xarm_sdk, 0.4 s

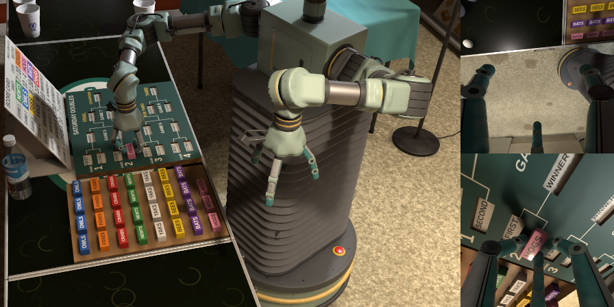R 505 -252 738, -3 6 -100, -91 41 5, 25, tips 0 -25 147, 14 11 145, -14 11 145. L 496 364 1043, 0 0 -100, 0 -100 0, 142, tips 0 82 147, 71 -41 147, -71 -41 147. Base. Camera 1267 1038 1928, -52 -57 -63, -76 65 5
right.set_servo_cartesian([504.6, -252.3, 738.3, 176.9, 2.2, -114.4])
right.set_gripper_position(151)
right.move_thumb(0.0, -25.4, 146.9)
right.move_index(14.2, 11.4, 145.0)
right.move_middle(-14.3, 11.2, 145.0)
left.set_servo_cartesian([495.8, 364.5, 1043.3, -180.0, 0.1, 0.0])
left.set_gripper_position(850)
left.move_thumb(0.0, 82.0, 146.6)
left.move_index(71.1, -41.0, 146.5)
left.move_middle(-71.1, -41.1, 146.5)
base.move(0.0, 0.0, 0.0)

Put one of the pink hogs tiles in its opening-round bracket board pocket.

right.set_servo_cartesian([503.2, -249.7, 734.0, 180.4, 0.1, -114.4])
right.set_gripper_position(209)
right.move_thumb(0.0, -30.9, 146.7)
right.move_index(19.0, 13.9, 145.0)
right.move_middle(-19.0, 13.7, 145.1)
left.set_servo_cartesian([496.0, 364.4, 1043.3, -179.9, 0.1, 0.0])
base.move(0.1, 0.1, 0.0)
